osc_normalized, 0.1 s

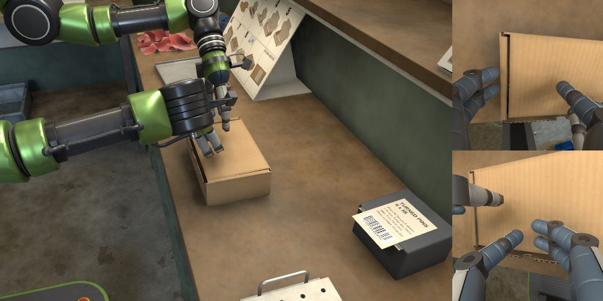R 568 -21 94, 33 35 -88, 10 -94 -33, 10, tips 0 -14 145, 12 13 147, -12 14 147. L 613 68 93, 5 -16 -99, 1 -99 16, 70, tips 0 44 146, 12 -43 147, -12 -43 147. Base. Camera 436 -661 554, 20 78 -60, 97 -25 0

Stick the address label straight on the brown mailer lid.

[-0.005, 0.002, -0.025, 0.000, 0.000, 0.000, 0.84, 0.000, 0.000, 0.000, 0.000, 0.000, 0.000, 0.000, 0.000, 0.000, -0.014, 0.033, 0.035, -0.013, -0.047, -0.007, -0.11, 0.000, 0.000, 0.000, 0.000, 0.000, 0.000, 0.000, 0.000, 0.000, 0.000, 0.000, 0.000]
